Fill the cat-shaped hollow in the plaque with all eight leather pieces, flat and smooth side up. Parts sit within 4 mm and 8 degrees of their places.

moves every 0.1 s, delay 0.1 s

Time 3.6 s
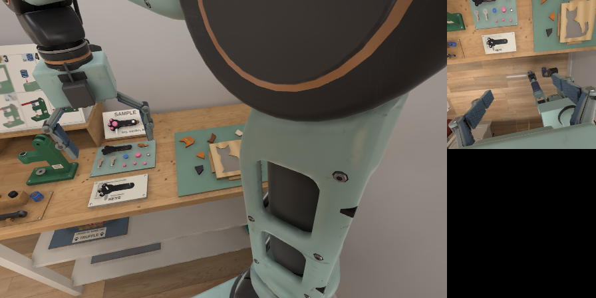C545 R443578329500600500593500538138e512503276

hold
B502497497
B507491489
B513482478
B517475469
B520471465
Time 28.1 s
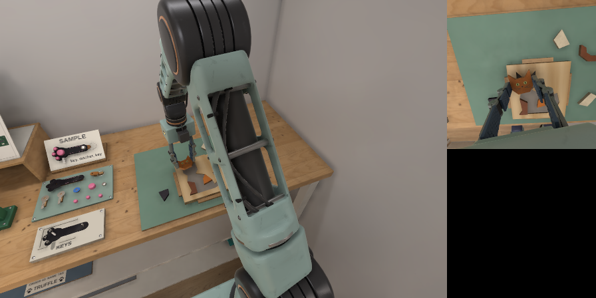C545 R466645380499600500589501546054e495522317

R504510499500506500500
R501506499
hold
R500500500
hold
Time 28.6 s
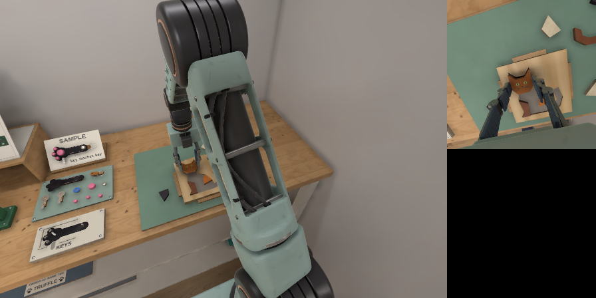C545 R468649380499600500593501537054e495523318

hold
R500503500
R500505500
R500505500
R500503500
hold
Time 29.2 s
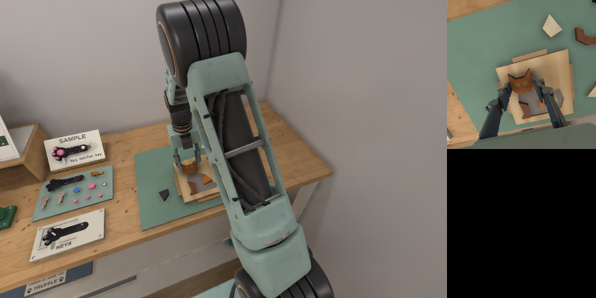C545 R468650380499600500593501537054e495524319

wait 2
R500501500
R500503500
R500504500
R500504500
hold
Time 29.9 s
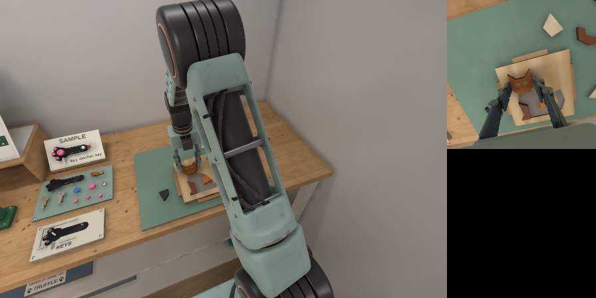C545 R468652380499600500593501537054e494524320

hold
R500500500500501500510
R500500500500501500505
hold
hold
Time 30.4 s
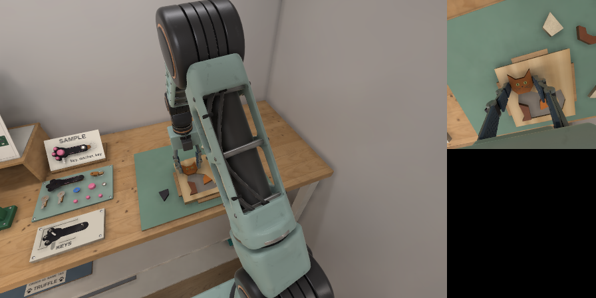C545 R468652380499600500593501536063e494524319

hold
hold
R500495501
R502490503
R508486511500504500500
R516486520500508500492
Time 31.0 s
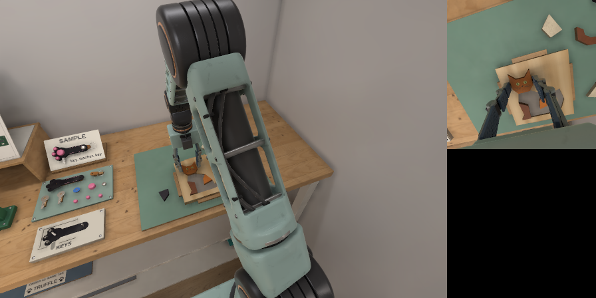C545 R468650380499600500593501536059e495523319

R525489532500512500500
R530493539500515500500
R534497544500518500500e505517522
R535499545500518500500
R535500545500517500500
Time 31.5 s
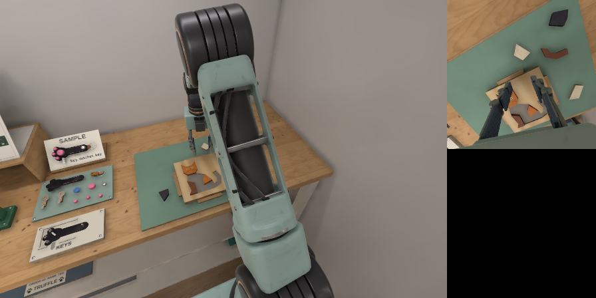C545 R483644400499600500600501510051e499530329

R535501545501517500500
R534502544501518500500
R533504543501517500500
R528508537501514500500
R521511528501511500500
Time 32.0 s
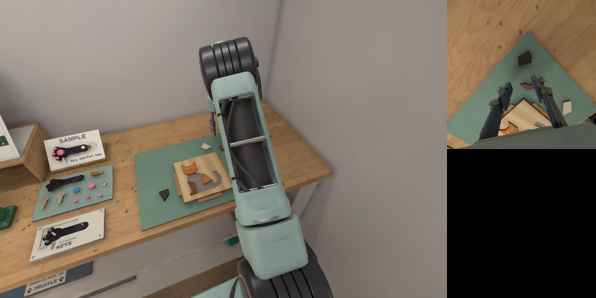C545 R501645424499600500598501478051e506546343

R512512516501506500500
R505511507501502500500
R500506502
R499502500
hold
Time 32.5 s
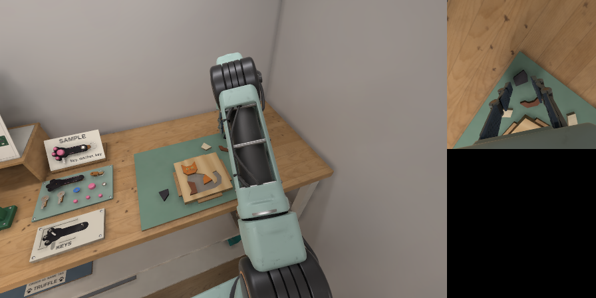C545 R506650430499600500595501470051e507552347

hold
R500503500
R500506500
R500508499
R500508499
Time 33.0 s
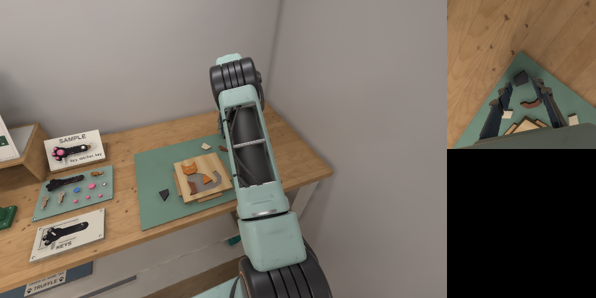C545 R505652430499600501595501470051e507553347

R500507500
R500505501
hold
hold
R500500500500500499483
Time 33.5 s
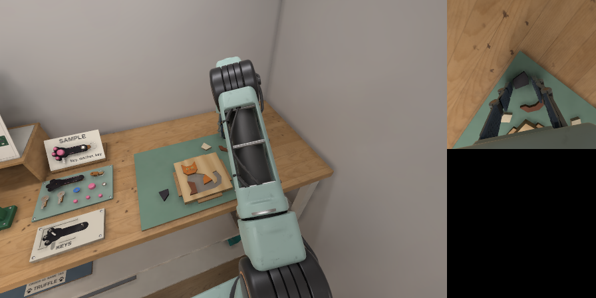C545 R505655430499600501596501470051e507554348

hold
R500500500
hold
hold
hold
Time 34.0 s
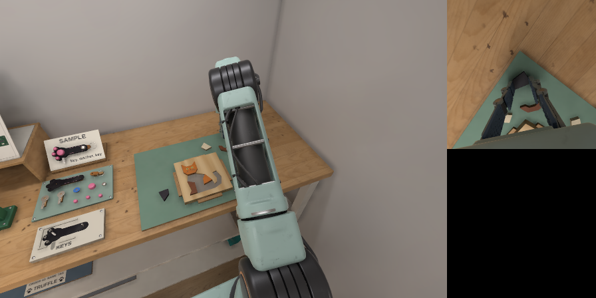C545 R505655430500600501596500470037e507554348

R500500500500500500495
hold
hold
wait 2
R500495500
R500489498
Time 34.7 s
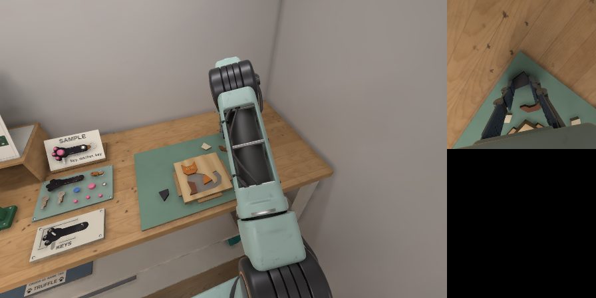C545 R505654430500600501596500470037e507554347

R498480491500499500500
R495476481500496500500
R491479466500493500500
R488486452499490500500
R487492445499489500500
